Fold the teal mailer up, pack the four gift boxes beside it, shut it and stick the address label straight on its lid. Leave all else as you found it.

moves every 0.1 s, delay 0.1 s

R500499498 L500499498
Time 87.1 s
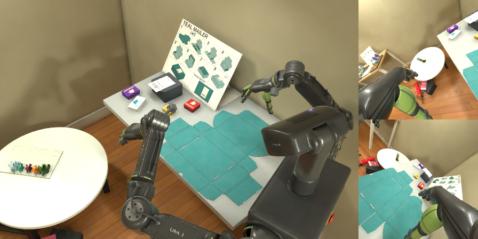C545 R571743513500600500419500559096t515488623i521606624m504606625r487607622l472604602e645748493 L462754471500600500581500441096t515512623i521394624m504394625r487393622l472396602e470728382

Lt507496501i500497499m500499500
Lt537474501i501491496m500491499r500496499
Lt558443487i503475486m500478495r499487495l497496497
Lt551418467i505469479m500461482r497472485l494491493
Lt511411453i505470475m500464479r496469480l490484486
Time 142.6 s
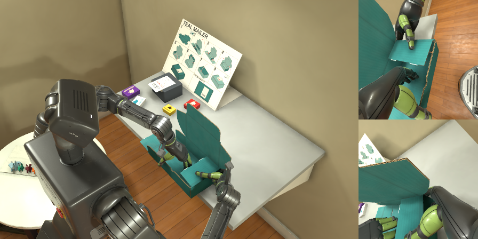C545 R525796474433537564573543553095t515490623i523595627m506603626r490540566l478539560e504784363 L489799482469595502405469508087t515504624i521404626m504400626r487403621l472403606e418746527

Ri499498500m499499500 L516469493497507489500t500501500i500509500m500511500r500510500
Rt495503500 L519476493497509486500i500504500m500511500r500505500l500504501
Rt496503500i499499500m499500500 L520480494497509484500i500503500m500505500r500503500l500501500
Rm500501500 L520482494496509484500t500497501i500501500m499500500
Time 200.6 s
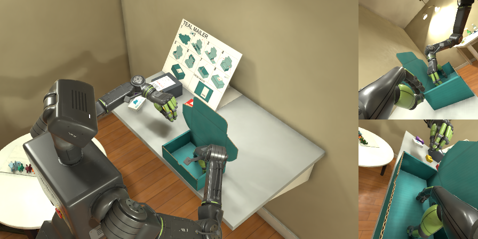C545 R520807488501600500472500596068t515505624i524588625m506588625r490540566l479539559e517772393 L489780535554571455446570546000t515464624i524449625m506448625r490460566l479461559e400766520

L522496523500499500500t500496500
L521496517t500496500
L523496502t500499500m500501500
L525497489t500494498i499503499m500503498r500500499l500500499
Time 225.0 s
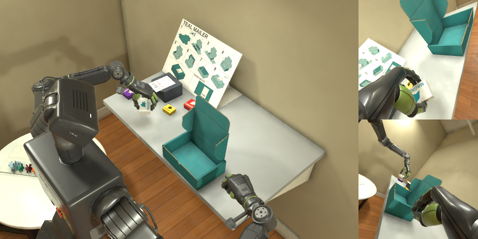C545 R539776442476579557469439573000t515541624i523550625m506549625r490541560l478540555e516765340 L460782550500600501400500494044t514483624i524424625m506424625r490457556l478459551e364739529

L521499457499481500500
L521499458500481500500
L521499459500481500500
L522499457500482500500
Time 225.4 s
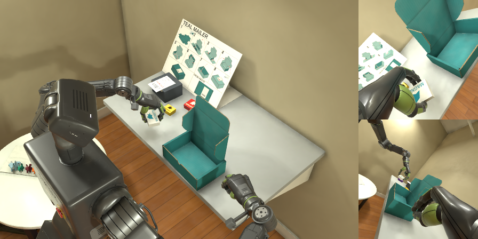C545 R539777442476579557469439573000t515541624i523550625m506549625r490541560l478540555e516765340 L469782531499600500406499466044t514483624i524424625m506424625r490457556l478459551e371745529

L523498455501482500500t502480497l500499500
L526498455501485500500
L528499455500490500500
L529499455500495500500
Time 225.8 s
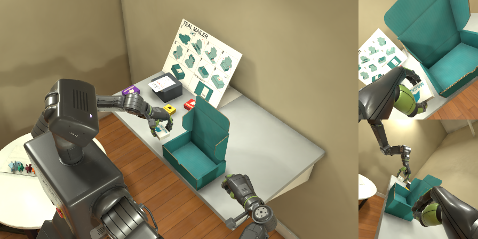C545 R539777441476579557469439573000t515541624i523550625m506549625r490541560l478540555e516765340 L479781512500600500418500443044t514484624i524424625m506424625r490457556l478458551e391756527

L531499458
L537499472e549503484
L542501488e541497487
L538511504e526498490
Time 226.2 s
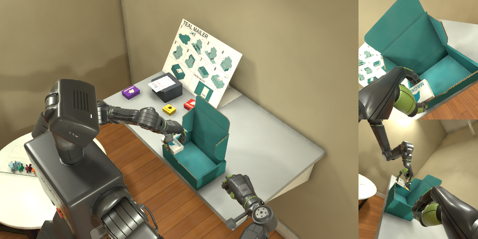C545 R539777441476579557469438573000t515541624i523550625m506549625r490541560l478540555e516765340 L494781495499600500421500439044t514484624i524424625m506424625r490457556l478458551e414761520

L530525513e510504493
L515539511e497512493
L503548505t503479496i499510498m500510498e489517492
L498541502e489515493
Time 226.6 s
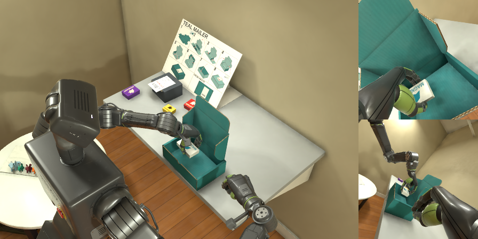C545 R539777441476579557469438573000t515541624i523550625m506549625r490541560l478540555e516765340 L508792498499600500421499439044t514484624i524424625m506424625r490457556l478458551e421763516

L497527501e492510495
L498513501e496505498
L498504500
L498500500
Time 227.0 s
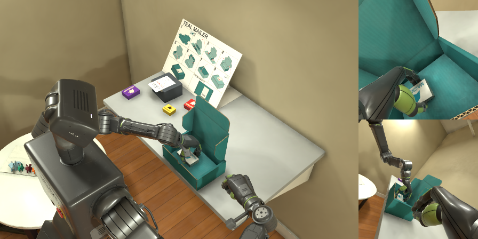C545 R539777441476579557469438573000t515541624i523550625m506549625r490541560l478540555e516765339 L508805498499600500421499439044t515484624i524424625m506424625r490457556l478458551e418767514

hold
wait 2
L498499501
L497500502
hold
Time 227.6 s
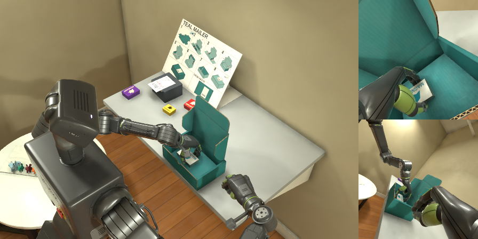C545 R539777441476579557469438573000t515541624i523550625m506549625r490541560l478540555e516765339 L507805498500600500421499439044t516484624i524424625m506424625r490457556l478458551e417767514

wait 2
Lt500488498i499506499m500505499
Lt500499500i500501500m500501500
Lt500502500i500498500m500498500
Lt500504500i500496500m500496500
Lt500507500i500492500m500492500r500501502l500501501
Lm500493500r500503503l501502503
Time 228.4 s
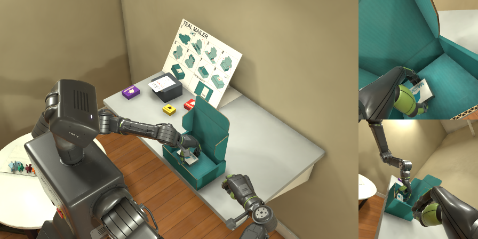C545 R539777441476579557469438573000t515541624i523550625m506549625r490541560l478540555e516765340 L507805499500600500421499439049t516486625i524422625m506422626r490457556l478458551e417768514

Lt499503500i500496500r500502506l501502506
Lm500499500r500500505l501501503
Lt499499500r500500503
Lr500500502l500500502
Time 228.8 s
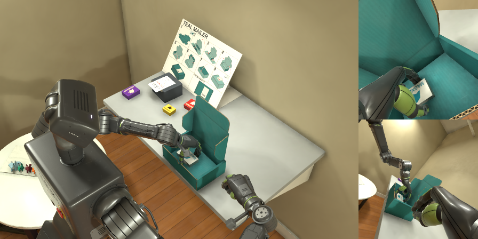C545 R539777441476579557469438573000t515541624i523550625m506549625r490541560l478540555e516765340 L507805499499600500421499439061t515491625i524416625m506415626r490459561l478460556e417768514

Lr500500502l500500502
Lr500500502
Lr500500502l500500502
hold
L499496500t500505500i500495500m500495500
L500478500t500508500i500492500m500492500r500501501l501501501
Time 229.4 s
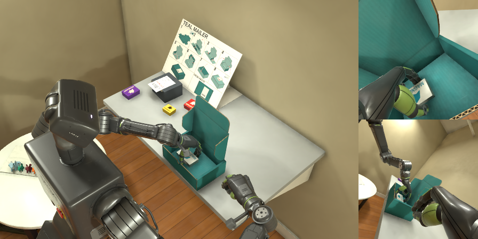C545 R539777441476579557469438573000t515541624i523550625m506549625r490541560l478540555e516765339 L507805499500600500421499439060t515491625i524416625m506416626r490459565l478460559e417768514

L500457499t500507500
L498447498500499500500
L494449496e513480508
L479466490
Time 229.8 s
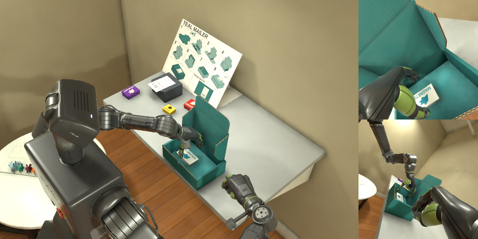C545 R539777441476579557469438573000t515541624i523550625m506549625r490541560l478540555e516765339 L507790498500600500421500439075t515498625i524408625m507408626r490460566l479461560e421763516

L463486485
L456499499500500500500
L457502519
L461502534500499501500
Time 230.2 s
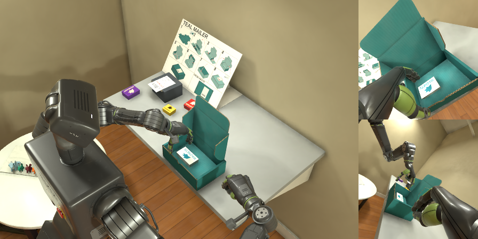C545 R539777441476579557469438573000t515541624i523550625m506549625r490541560l478540555e516765339 L494781495500600500421501438076t515499625i524408625m507408626r490460566l479461560e415761520

L466501541500498501500
L470500544500493500500e456486513
L472500545500488500500
L476499543500485500500
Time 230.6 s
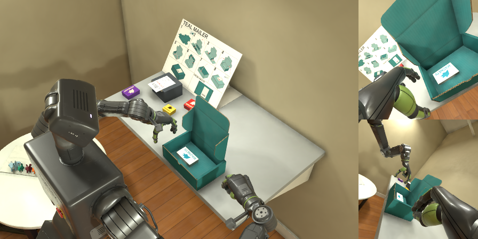C545 R539777441476579557469438573000t515541624i523550625m506549625r490541560l478540555e516765340 L478782515500600501426501433076t515499625i524408625m507408626r490460566l479461560e390756527

L479499540500482500500
L481499538500481500500
L482499537500481500500
L482499537501481500500
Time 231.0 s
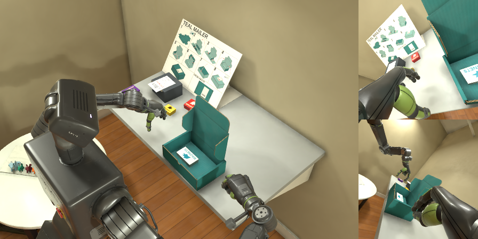C545 R539776441476579557469438573000t515541624i523550625m506549625r490541560l478540555e516765340 L470782530500600500444500417076t515499625i524408625m506408626r490460566l479461560e384754528

L482499537501481500500
L482499536500482500500
L481499536500482500500e495493502
L481499537501481500500e497494502
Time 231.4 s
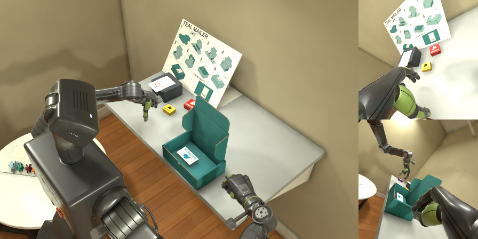C545 R539777441476579557469438573000t515541624i523550625m506549625r490541560l478540555e516765340 L463782547500600500469500405076t515499625i524408625m507408626r490460566l479461560e380752528

L482498537501481500500e501495502
L482499536501481500500
L482499536501482500500
L482499536500482500500
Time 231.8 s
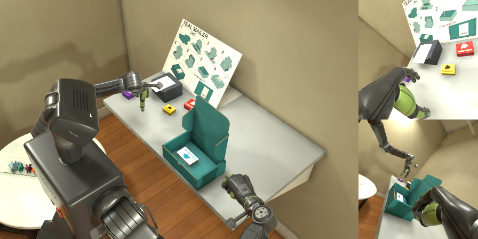C545 R539776441476579557469439573000t515541624i523550625m506549625r490541560l478540555e516765340 L455782564500600500498500400076t515499625i524408625m506408626r490460566l479461560e379750529

L482498536500481500500
L482499536501481501500
L483499536501482501500
L482498536501482500500
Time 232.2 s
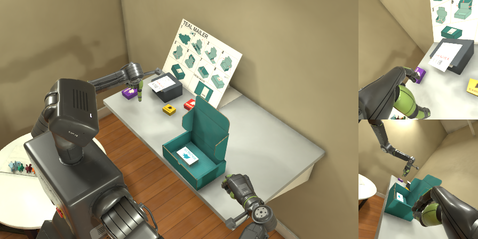C545 R539777442476579557469439573000t515541624i523550625m506549625r490541560l478540555e516765340 L448782580500600500526500403076t515499625i524408625m506408626r490460566l479461560e383749530

L482498537501481500500
L482498537501481500500
L483499536501482500500
L484507531501484500500
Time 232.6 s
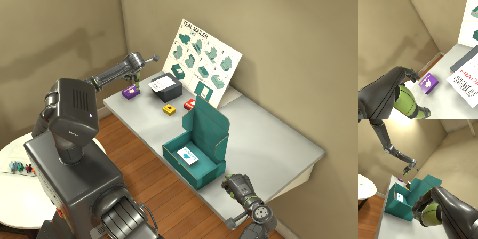C545 R539777442476579557469439573000t515541624i523550625m506549625r490541560l478540555e516765340 L440782597500600499552499415076t515499625i524408625m506408626r490460566l479461560e391747531

L487515525501487500500
L492512514501492500500
L497503504
hold
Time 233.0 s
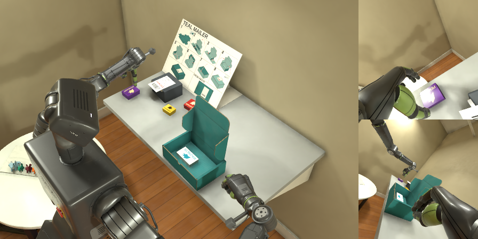C545 R539777442476579556469439573000t515541624i523550625m506549625r490541560l478540555e516765339 L435787608500600499568499427076t515499625i524408625m506408626r490460566l479461560e401744532

hold
hold
hold
L501499499
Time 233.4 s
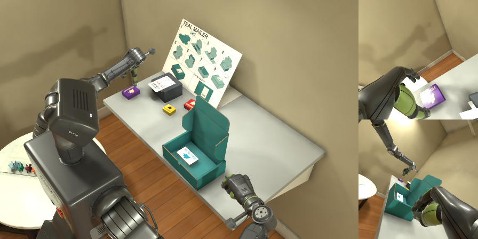C545 R539776441476579557469439573000t515541624i523550625m506549625r490541560l478540555e516765339 L435787608500600500568500427076t515499625i524408625m507408626r490460566l479461560e401744532

L501499498
hold
hold
hold
L500520500501500500500
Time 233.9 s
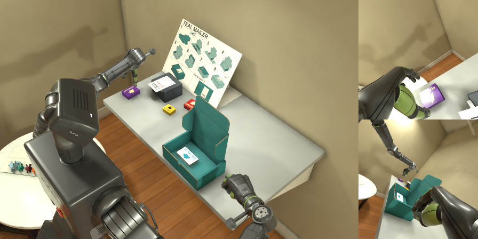C545 R539776442476579557469439573000t515541624i523550625m506549625r490541560l478540555e516765339 L435787608500600500568500427076t515499625i524408625m507408626r490460566l479461560e401744532

L500540501e507511495
L500544500e509511495
L499533500
L499518499
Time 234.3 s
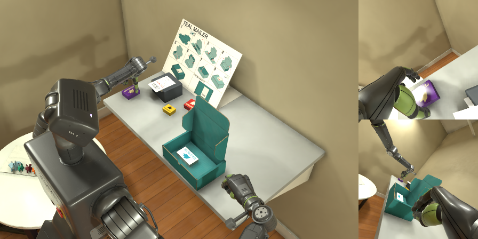C545 R539777442476579557469439573000t515541624i523550625m506549625r490541560l478540555e516765339 L436803608500600500568500427076t515499625i524408625m506408626r490460566l479461560e404748530

hold
L499499499
hold
L499499499t500495500i500506500m500506500
Lt500489500i500512500m500512500
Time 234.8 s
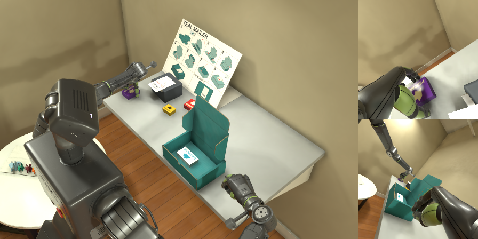C545 R539776441476579557469438573000t515541624i523550625m506549625r490541560l478540555e516765339 L435806608500600500568500427076t515499625i524408625m506408626r490460566l479461560e405749529

Lt500489500i500512500m500512500
Lt500490500i500512500m500512500
Lt500490500i500505500m500505500
Lt500501500i500501500m500501500
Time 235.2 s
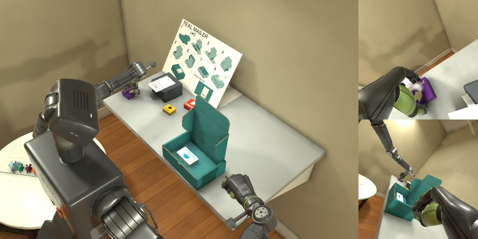C545 R539777442476579557469439573000t515541624i523550625m506549625r490541560l478540555e516765339 L435806608500600500568500427053t515488625i524421625m506420626r490460566l479461560e404749529

Lt501493499i500502499m500503498r500500499l500500499
Lt501486498i499507499m500507498r500500497l500500497
Lt502479497i499509499m499509498l501500497
Lt501481497i499509499r500500497
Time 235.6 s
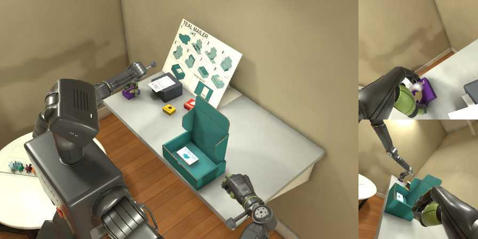C545 R539777442476579557469439573000t515541624i523550625m506549625r490541560l478540555e516765339 L435806608500600500568500427051t515487624i524422625m507422625r490460565l479461559e404749529

Lt501479497i499512499m500512498r500500497l501499497
hold
Lr500500497
L499495499i499511498r500500497l500500498
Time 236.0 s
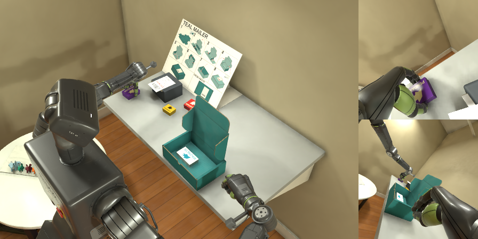C545 R539776442476579557469439573000t515541624i523550625m506549625r490541560l478540555e516765339 L435806608500600500568500427049t515487624i524423626m507422626r490460561l479460555e404749529

L500476499
L500456498r500499498l500500498
L502448492500503500500
L506453485500507500500
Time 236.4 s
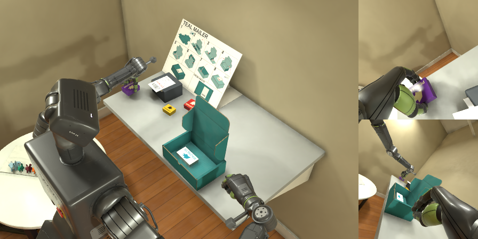C545 R539777442476579557469439573000t515541624i523550625m506549625r490541560l478540555e516765339 L436796608500600501568501427049t515487624i524423625m507423626r490460558l479460553e402747531

L511468475499512500500r499499499l500499499
L515484466499517500500e476503500
L517494462499519500500
L517499462499519500500r500499499l500499499
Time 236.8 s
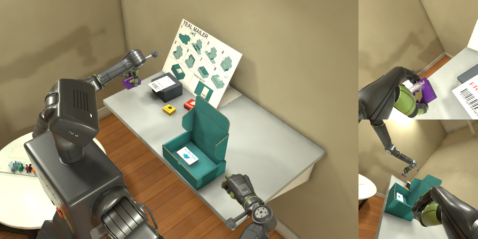C545 R539776441476579557469438573000t515541624i523550625m506549625r490541560l478540555e516765339 L440782598500600501554501416049t515487624i524423625m507423626r490459557l479459552e392746532

L517501462499519500500
L517500462499519500500
L517500462499518500500
L517500462499518500500
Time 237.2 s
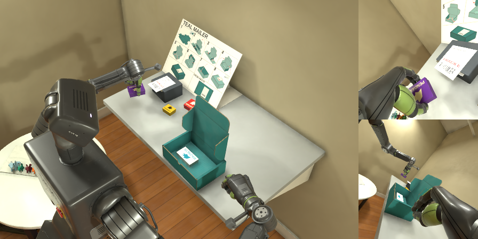C545 R539777442476579557469439573000t515541624i523550625m506549625r490541560l478540555e516765340 L447781582500600501528501404049t515487624i524423625m507423626r490458556l478458551e384749530

L517500462499519500500
L516499462499519500500e493500499
L516499463499518500500e495500500
L516499463499518500500e498502499
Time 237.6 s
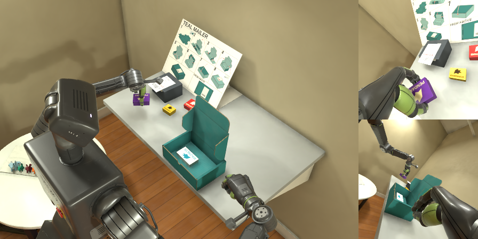C545 R539777442476579557469438573000t515541624i523550625m506549625r490541560l478540555e516765340 L455781565499600501500501400049t515487624i524423625m507423626r490458556l478458551e380750529

L517500462499518500500
L517499462499519499500
L516499463499519499500
L516499463500518500500
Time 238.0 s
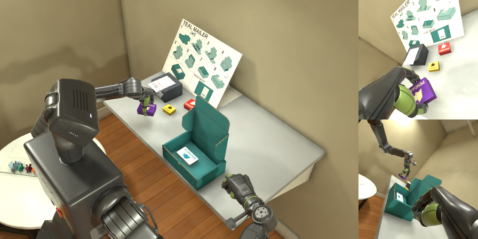C545 R539776441476579557469438573000t515541624i523550625m506549625r490541560l478540555e516765340 L462781549500600500473500404049t515487624i524423625m507423626r490458556l478458551e380751528

L516499463500518500500
L516499463500518500500
L516499463499519500500
L517499462499519500500e513503500
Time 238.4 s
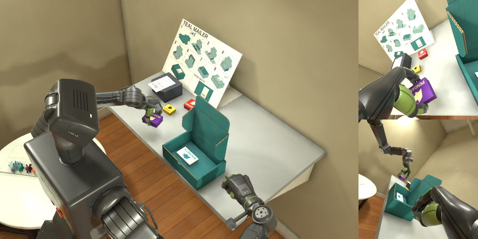C545 R539777441476579557469438573000t515541624i523550625m506549625r490541560l478540555e516765340 L469781532500600501447501415049t515487624i524423625m507423626r490458556l478458551e383754528

L519499461500518500500
L521499458500516500500
L524499456499512500500
L526499456499508500500
